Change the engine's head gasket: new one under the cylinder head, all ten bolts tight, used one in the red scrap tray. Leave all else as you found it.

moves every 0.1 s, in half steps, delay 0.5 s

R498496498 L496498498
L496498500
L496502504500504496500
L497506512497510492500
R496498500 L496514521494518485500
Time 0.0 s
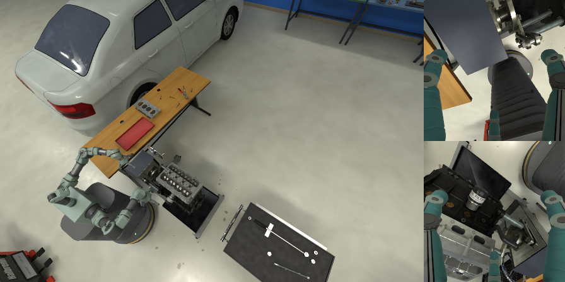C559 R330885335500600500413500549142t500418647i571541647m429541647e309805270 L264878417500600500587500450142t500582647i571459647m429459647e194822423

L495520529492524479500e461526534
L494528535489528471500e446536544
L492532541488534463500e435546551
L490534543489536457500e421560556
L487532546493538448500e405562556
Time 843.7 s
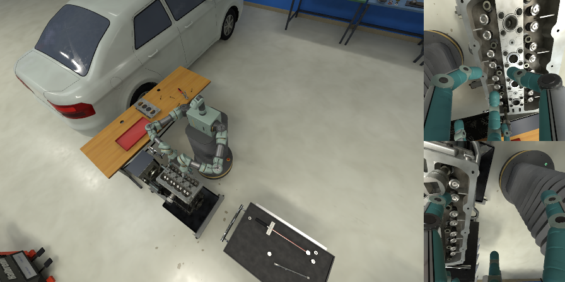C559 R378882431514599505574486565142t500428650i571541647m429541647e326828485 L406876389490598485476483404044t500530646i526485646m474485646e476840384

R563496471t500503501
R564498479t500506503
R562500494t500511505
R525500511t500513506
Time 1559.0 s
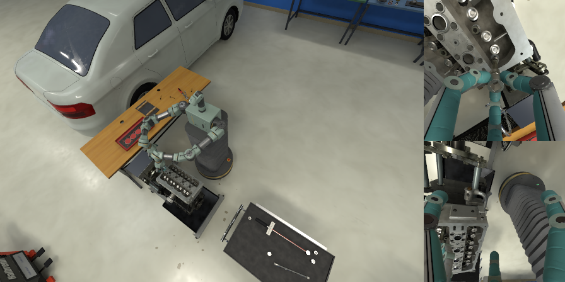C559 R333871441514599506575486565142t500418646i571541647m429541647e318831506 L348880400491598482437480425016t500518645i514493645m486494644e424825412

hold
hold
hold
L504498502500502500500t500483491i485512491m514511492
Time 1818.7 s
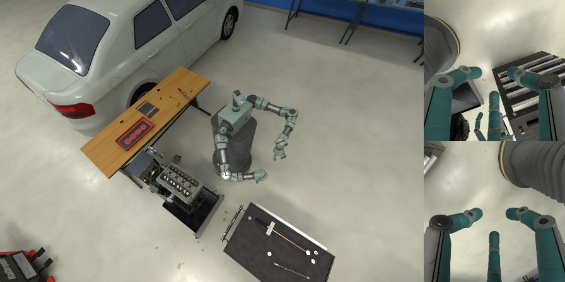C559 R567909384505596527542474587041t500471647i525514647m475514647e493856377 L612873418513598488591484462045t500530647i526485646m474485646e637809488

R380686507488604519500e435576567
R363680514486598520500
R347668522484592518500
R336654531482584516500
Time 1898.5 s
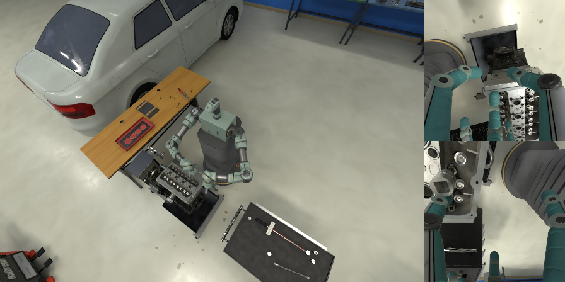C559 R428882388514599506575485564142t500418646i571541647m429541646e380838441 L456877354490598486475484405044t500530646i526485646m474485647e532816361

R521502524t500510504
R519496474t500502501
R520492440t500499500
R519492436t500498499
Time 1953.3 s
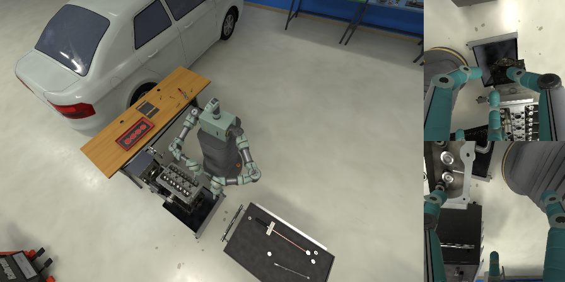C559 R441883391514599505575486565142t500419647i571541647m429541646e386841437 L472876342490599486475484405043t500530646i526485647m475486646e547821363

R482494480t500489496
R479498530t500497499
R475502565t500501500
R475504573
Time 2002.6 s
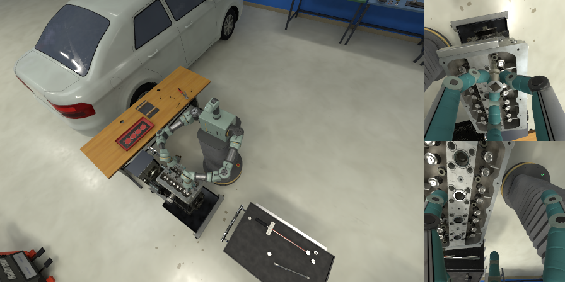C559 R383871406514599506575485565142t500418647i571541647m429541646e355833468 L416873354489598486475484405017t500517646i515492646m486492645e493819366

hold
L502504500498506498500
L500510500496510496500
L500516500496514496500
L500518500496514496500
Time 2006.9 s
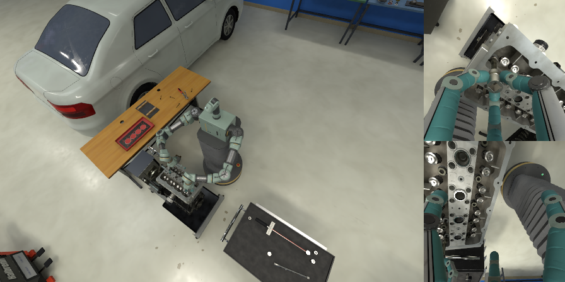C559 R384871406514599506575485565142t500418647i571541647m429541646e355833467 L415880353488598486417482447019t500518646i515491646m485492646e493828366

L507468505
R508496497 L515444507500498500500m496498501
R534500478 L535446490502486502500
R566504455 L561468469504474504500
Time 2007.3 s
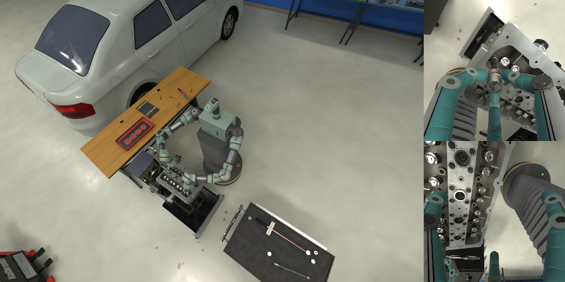C559 R384871406514599506575485565142t500418647i571541647m429541646e355833467 L415881353488598486417482448027t500522646i519490646m482490646e493828367

R590508438 L583490449504464504500
R597506430 L590496442505460506500t500500501
R597506430 L590496442505458506500
R595506432 L587496447505458506500
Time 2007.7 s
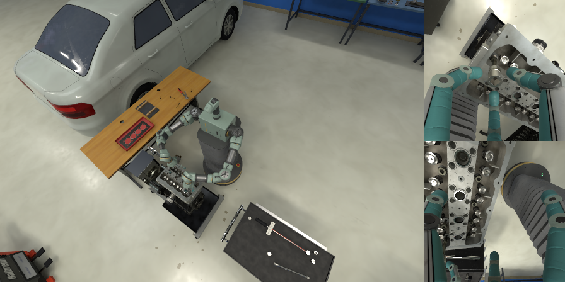C559 R385871405514599506575485564142t500418647i571541647m429541646e356833466 L417874353488598485418482446044t500530646i526485646m474485646e494824365

R594508436 L585496449505460506500
R592508436e585512427 L585496449504460504500
R592508436e591510428 L585496447504460504500
R588510437e594510434 L585496445504460504500
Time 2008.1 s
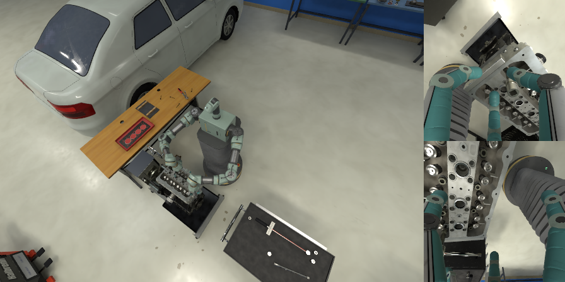C559 R400873393514599506575485564142t500418647i571541647m429541646e365833453 L431873344488598485433481428044t500530647i526485646m474485647e508823362

R573512448e583512447 L585496445505460506500
R553514464 L581496449505462506500
R541514490 L557496468504474504500
R535510504 L527496487502486500500
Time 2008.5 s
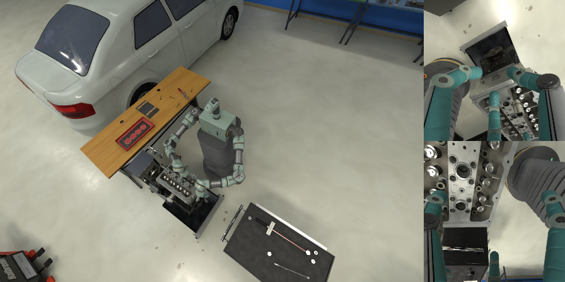C559 R416875382514599506575485564142t500418647i571541647m429541646e379834440 L446873334489598486453482414044t500530647i526485646m474485647e521822360

R532502497
R523494473
R520490456
R521490450
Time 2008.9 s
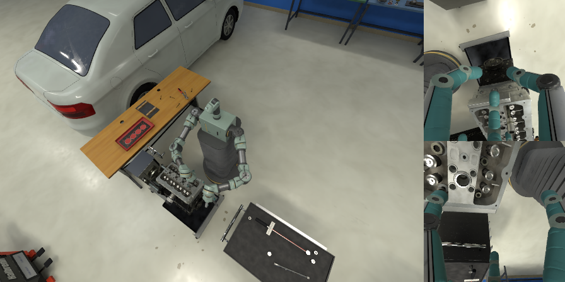C559 R427878373514599506575485564142t500418647i571541647m429541646e390835433 L460873325489598486474484405044t500530647i526485646m474485647e531822361

R523492449
R516492446t500494497
R493490448t500493497
R474488461t500498499
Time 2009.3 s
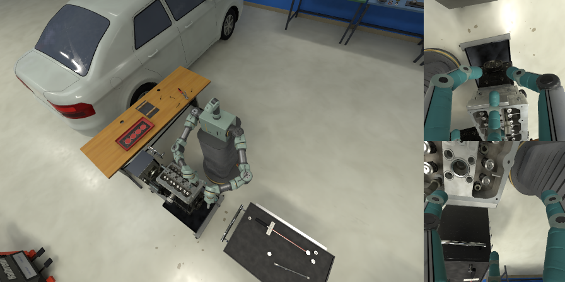C559 R432878370515599506575485564142t500419647i571541647m429541646e396835430 L460873325490599486475484404044t500530647i526485646m474485647e531822361

R465490496
R473496531t500501501
R476502555
R478504561
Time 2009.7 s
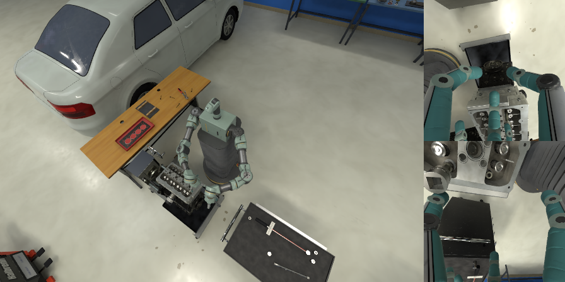C559 R435877361514599506575485564142t500418647i571541647m429541646e406832426 L461873324490599486475484404044t500530647i526485646m474485647e531822361

R478502559
R484504560t500505501
R506506560t500507503
R527506549t500506502
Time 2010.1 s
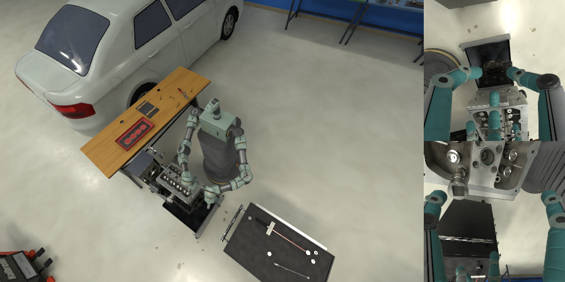C559 R430876360514599506575485565142t500417646i571541647m429541646e409829424 L461873324490599486475484404044t500530647i526485646m474485647e531822361

R534502517t500501500
R528496479t500499499
R520492456
R519492450t500499500
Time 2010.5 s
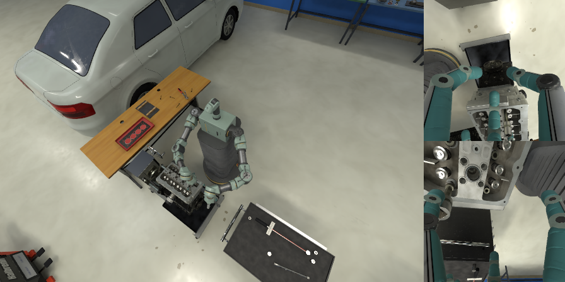C559 R427877370514599505575486565142t500417646i571541647m429541646e395835430 L460873324490599486475484404044t500530647i526485646m474485647e531822361

R519492450
R515490448t500494498
R495490450t500493498 L498496502
R476488460t500497499
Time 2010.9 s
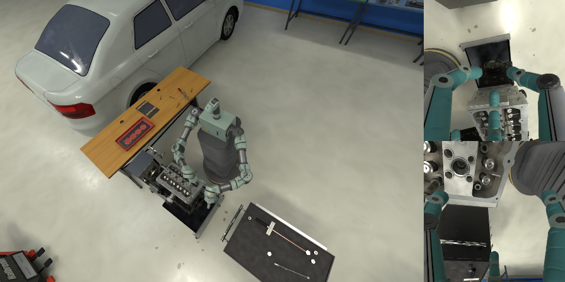C559 R432878371514599506575485565142t500419646i571541647m429541646e394836431 L461873325490599486475484404044t500530647i526485646m474485647e531822361

R465492494t500501500
R471496529t500502500
R476502555
R478502561
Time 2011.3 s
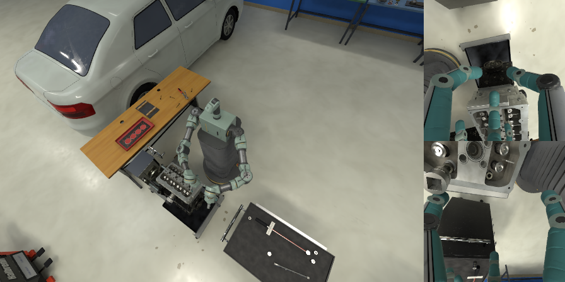C559 R435877362514599506575485564142t500419647i571541647m429541646e406832426 L461873324490599486475484404044t500530647i526485646m474485647e531822361

R478502559
R482504560t500505502e445528530
R506506562t500507503e458526524
R528506555t500506503e478524516
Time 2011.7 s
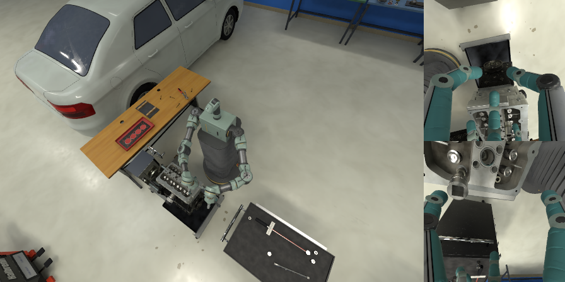C559 R430877360514599506575485565142t500418646i571541647m429541646e409830424 L461873324490599486475484404044t500530647i526485646m474485647e531822361

R530504537t500501501
Rt500499500
hold
hold
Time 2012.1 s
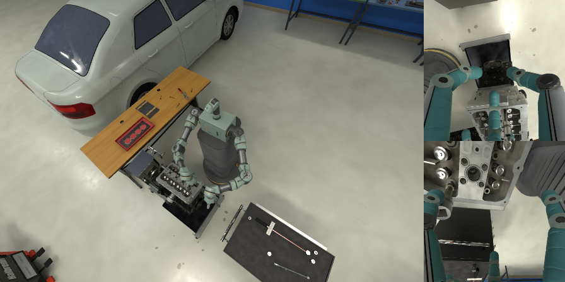C559 R427878371514599505575486565142t500418646i571541647m429541646e393837432 L460873324490599486475484404044t500530647i526485646m474485647e531822361

hold
hold
hold
R499496506 L500496504
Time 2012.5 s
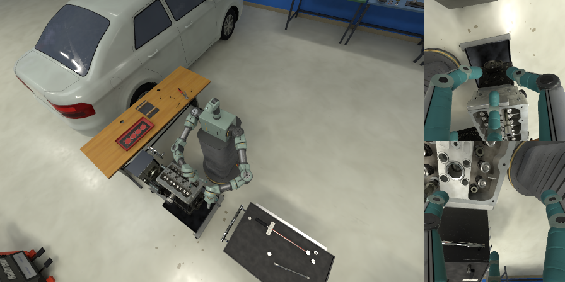C559 R431879375514599506575486564142t500419647i571541647m429541646e392838433 L461873324490599486475484404044t500530647i526485646m474485647e531822361

L499496506
R496496504
hold
L498496504
hold
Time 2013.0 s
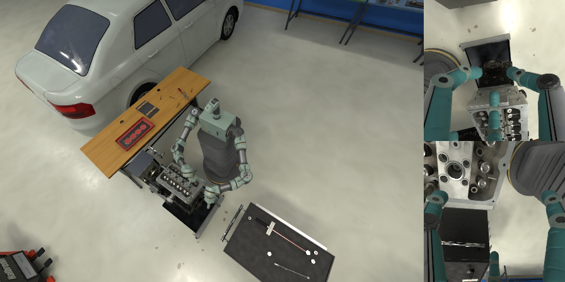C559 R431879375514599506575485565142t500418647i571541647m429541646e392838433 L460873324490599486475484404044t500530647i526485646m474485647e531822361

hold
R502494478
R505490451
R511488434
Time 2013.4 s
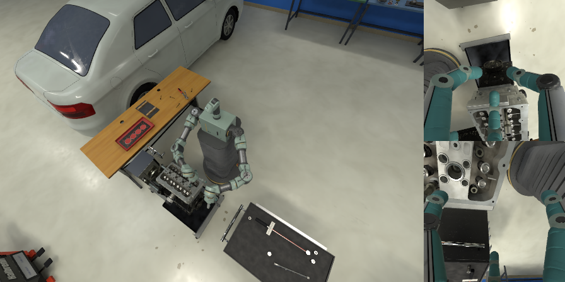C559 R430879375514599506575485565142t500418647i571541647m429541646e391838433 L460873325490599486475484404044t500530647i526485646m474485647e531822361

R518490438
R511490434t500492497
R496490438t500486495
R482496480t500487495
R481500530t500497499
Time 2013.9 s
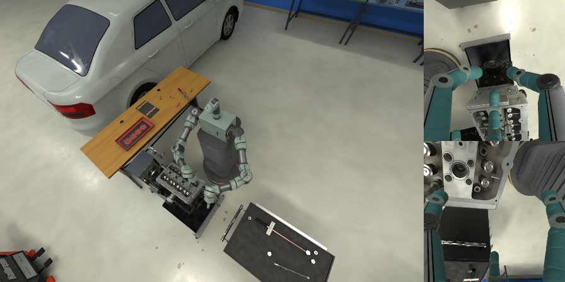C559 R430878372514599506575485565142t500418647i571541647m429541646e395837431 L460873325490599486475484405044t500530647i526485646m474485647e531822361

R475502565t500501500
R473502573t500503501
R488504574
R507508570t500509504
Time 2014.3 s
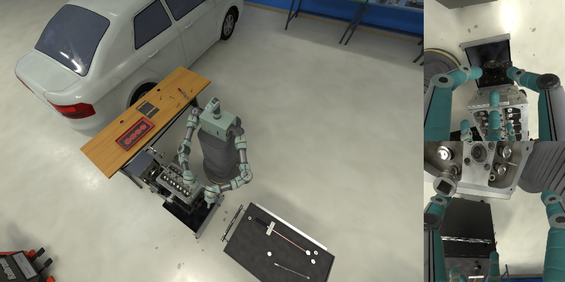C559 R432877359515599507575485564142t500417646i571541647m429541646e411830424 L461873324490599486475484404044t500530647i526485646m474485647e531822361

R519502530t500508503
R518496478t500502501
R520490444t500499500
R519490436
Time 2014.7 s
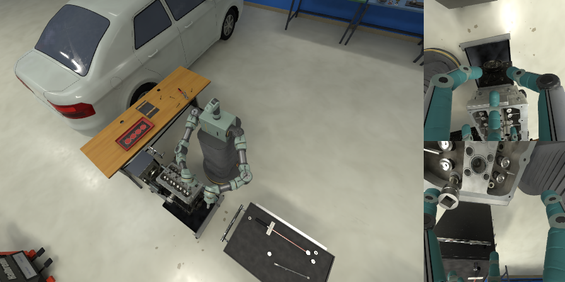C559 R428877366514599505575486565142t500410643i571541647m429541646e399835429 L460873325490599486475484405044t500530647i526485646m474485647e531821361

R513488436t500494498
R495488436t500488496 L498498500
R483494476t500488495
R481498526t500497498e473526513
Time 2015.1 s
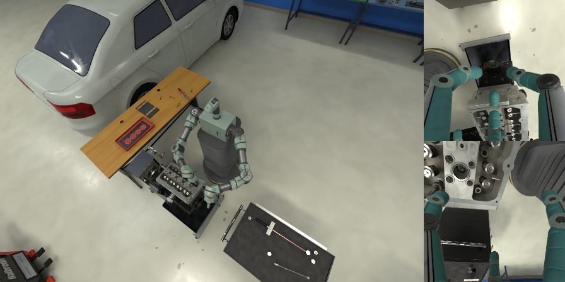C559 R430878372514599505575486565142t500420647i571541647m429541646e395838431 L460873325490599486475484404044t500530647i526485646m474485647e531822361

R475504565t500501500
R471502573
R481504572t500504502
R504508574t500511505
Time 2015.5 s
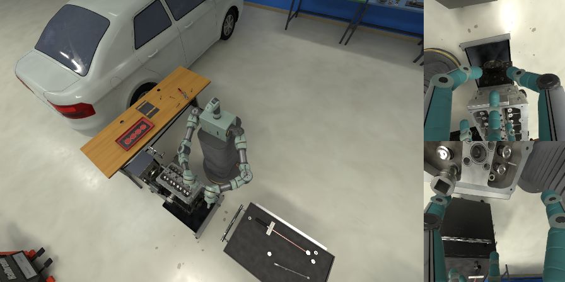C559 R433877360514599506575485564142t500420647i571541647m429541646e409832425 L461873325490599486475484404044t500530647i526485646m474485647e531822361

R520504536t500510505
R520496484t500504502
R520490444t500499500
R521490435t500498499
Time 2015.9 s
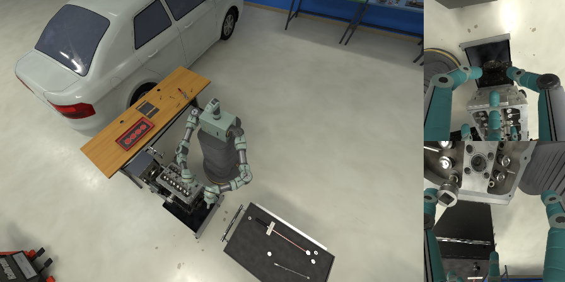C559 R429877365514599505574486565142t500409642i571541647m429541646e401837428 L460873324490599486475484404044t500530647i526485646m474485647e531821361

R511488436
R495488436t500488495
R483494472t500489495
R482498520t500496498
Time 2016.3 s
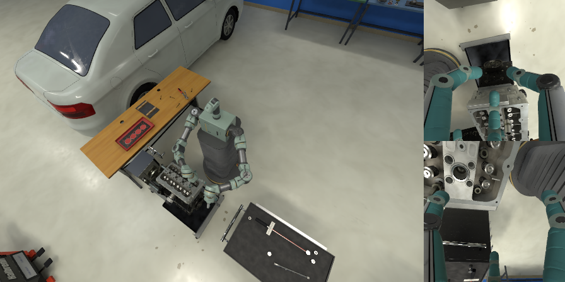C559 R430878371514599505575486565142t500420648i571541647m429541646e399838430 L460872325490599486475484405044t500530647i526485646m474485647e531822361

R476502559t500501500
R473500571t500502501
R481504572
R500508574t500509504
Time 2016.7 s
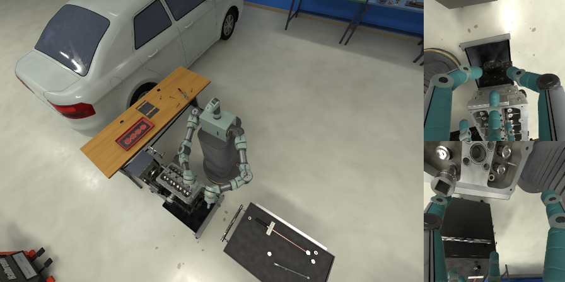C559 R432877359515599507575485564142t500418647i571541647m429541646e412831424 L460873324490599486475484404044t500530647i526485646m474485647e531822361

R517504545t500510504
R519496494t500504502e531500487
R519492452t500499500e571482464
R522492437e582468459
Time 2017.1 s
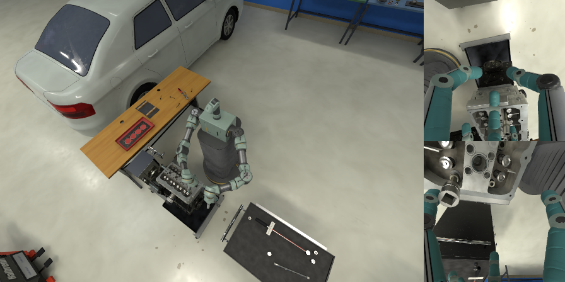C559 R428878366514599505575486565142t500410643i571541647m429541646e398838430 L460873325490599486475484404044t500530647i526485646m474485647e531821361

R516490438e580454461
R501488432t500489496
R484492461t500488496
R481496510t500495498
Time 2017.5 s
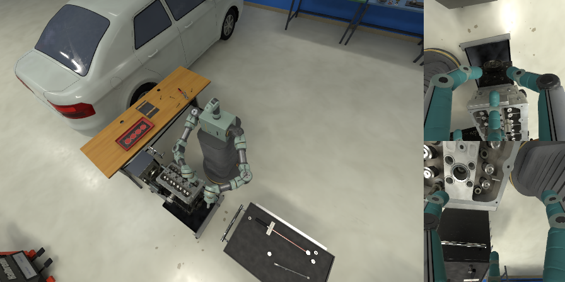C559 R430879373514599505575486565142t500420647i571541647m429541646e395840432 L460873325490599486475484405044t500530647i526485646m474485647e531822361

R476500555t500501500
R471502571
R479504573
R498508575t500509504
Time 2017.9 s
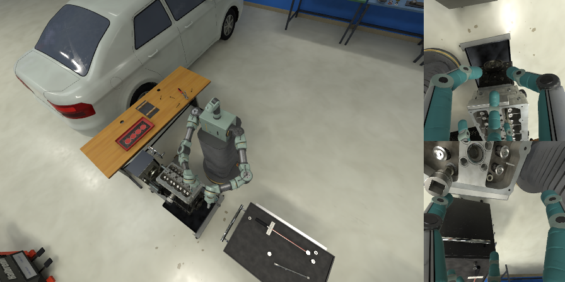C559 R433877359514599507575485564142t500419647i571541647m429541646e412831424 L460873325490599486475484404044t500530647i526485646m474485647e531822361

R517504550t500510505
R520498498t500505502
R519492454t500501500
R521490435t500498499
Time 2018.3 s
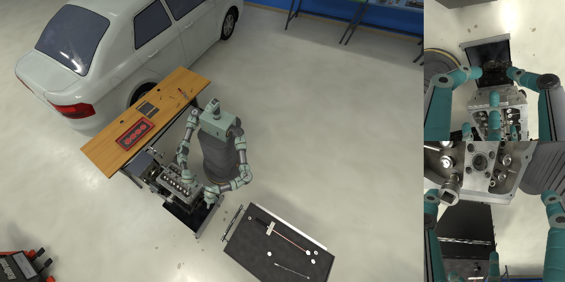C559 R429878364514599505575486565142t500410643i571541647m429541646e402837428 L460873324490599486475484404044t500530647i526485646m474485647e531821361

R516490438
R503488433t500488496
R485492457t500486495
R481496506t500493497
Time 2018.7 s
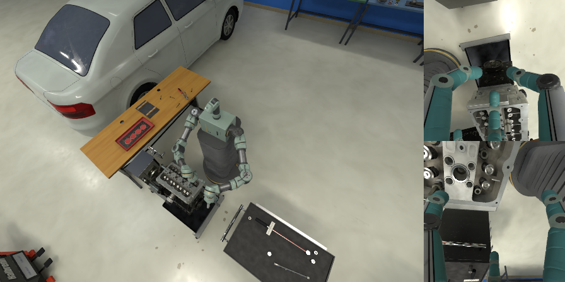C559 R430879372514599505575486565142t500420647i571541647m429541646e398839430 L460872325490599486475484405044t500530647i526485646m474485647e531822361

R477500551t500499500
R473502571t500503501e413538535
R479504573
R496508575t500508503
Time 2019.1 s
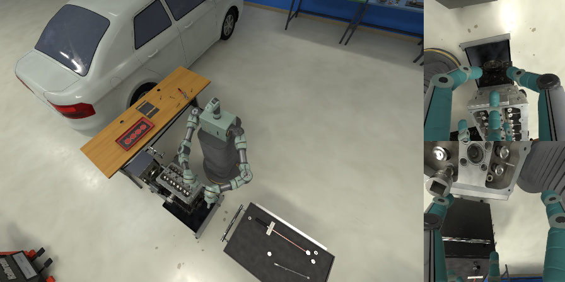C559 R433877360514599507575485564142t500419647i571541647m429541646e412832424 L461873325490599486475484404044t500530647i526485646m474485647e531822361

R513508567t500509504
R513502543
Rt500500501
Rt500499499
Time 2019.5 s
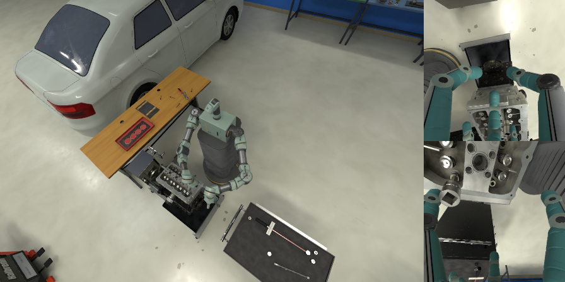C559 R429878364514599505575486565142t500411644i571541647m429541646e403837428 L460873325490599486475484404044t500530647i526485646m474485647e531822361

R498498502t500499499
hold
R501496492
R504492465
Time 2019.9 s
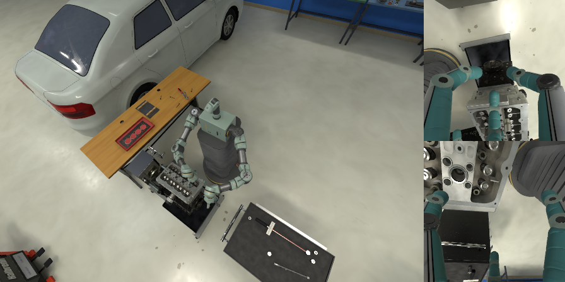C559 R430879375514599505575486565142t500420647i571541647m429541646e392840433 L460873325490599486475484404044t500530647i526485646m474485647e531822361

R510490443
R517490436
R518490438
R511488430t500490497
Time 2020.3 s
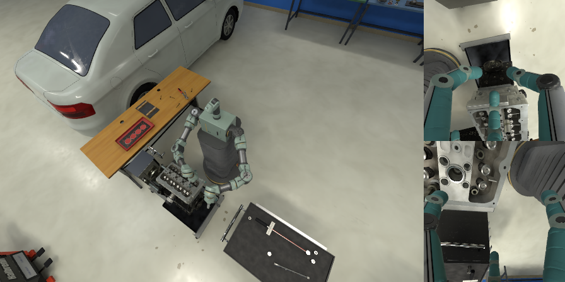C559 R430880375514599506575485565142t500418646i571541647m429541646e392840433 L460873325490599486475484404044t500530647i526485646m474485647e531822361

R490494447t500484495
R481498496t500487495
R479502544t500498499
R471500571t500502501
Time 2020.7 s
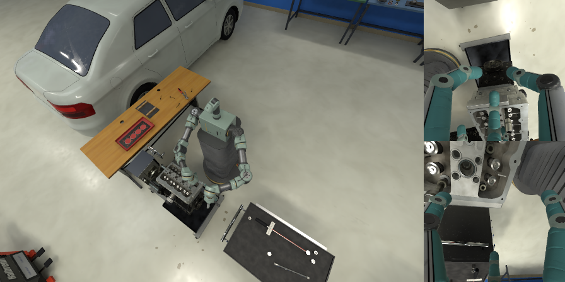C559 R430879368515599506576485563142t500427649i571541647m429541646e400837429 L460872325490599486475484405044t500530647i526485646m474485647e531822361

R476502575
R492504573t500506503
R512508561t500509504
R519500512t500506502e512510497
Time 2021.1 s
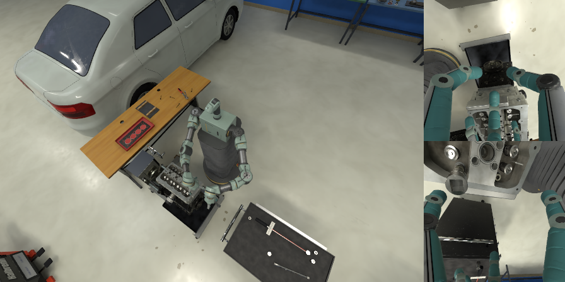C559 R432878358515599507575484564142t500415645i571541647m429541646e411832424 L461873324490599487475484404044t500530647i526485646m474485647e531822361

R519494466t500501500
R520490440
R520490438
R509488433t500489496
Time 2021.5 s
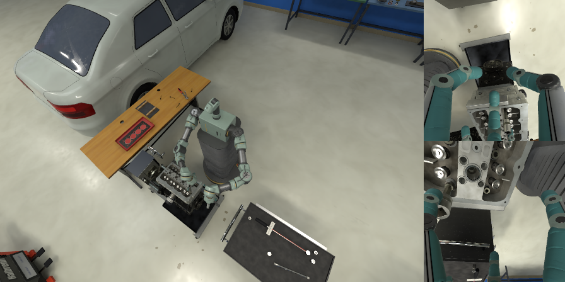C559 R428879371514599505575486565142t500416646i571541647m429541646e394840432 L460873325490599486475484405044t500530647i526485646m474485647e531821361

R490490443t500484495
R479496490t500486495
R478500539t500498499e446522520
R473502569t500502501
